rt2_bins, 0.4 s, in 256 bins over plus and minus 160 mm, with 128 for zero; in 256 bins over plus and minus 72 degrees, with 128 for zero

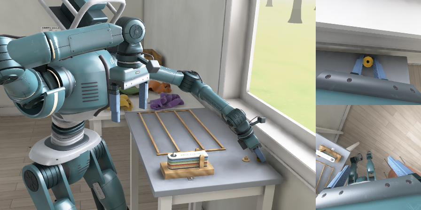R 377 -179 359, 0 0 -100, 0 -100 0, 110. L 590 432 20, 47 34 -82, 59 -81 0, 27. Base. Camera 876 -859 668, -49 81 -33, 85 53 3

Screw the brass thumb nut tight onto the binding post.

0 128 128 128 128 128 128 0 128 127 138 128 128 128 211 128 128 128
